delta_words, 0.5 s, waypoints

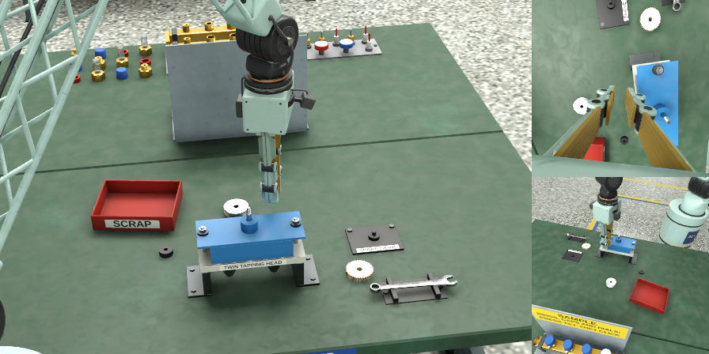R -18 978 1387, 0 100 1, -16 1 -99, 23. Base. Camera 1137, -2 57 82, 100 3 0

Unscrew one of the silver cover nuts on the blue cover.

R right 47 up 30 near 76 tipnear 1 cw 19 B500500500
